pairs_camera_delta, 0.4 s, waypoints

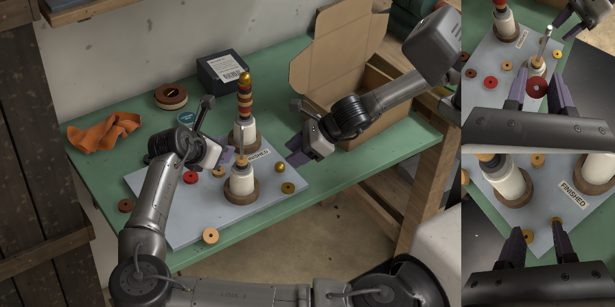R 152 0 1564, -69 50 52, 4 -69 72, 40. L -22 -8 1426, 53 3 84, 74 46 -49, 32. Base. Camera 1989, -1 -72 -69

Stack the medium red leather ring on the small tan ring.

R: position x=+0 y=+0 z=+0 | L: position x=+29 y=-62 z=-25 rotation rx=+0.0 ry=-6.2 rz=-5.7 grip=-32 | base forward=+0 left=+0 turn_left=+0.0
